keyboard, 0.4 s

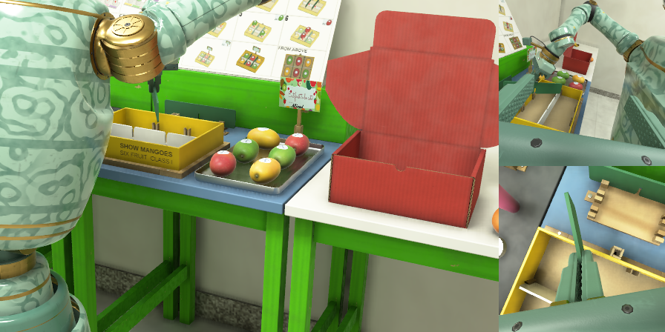R -223 414 1723, -8 87 49, 98 -1 19, 3. L -559 217 1638, 96 7 -25, -25 0 -97, 110. Base. Camera 1334, 1 34 94, 100 -4 0

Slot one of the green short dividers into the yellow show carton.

R> a14 f4 s24 k1 e16 x3
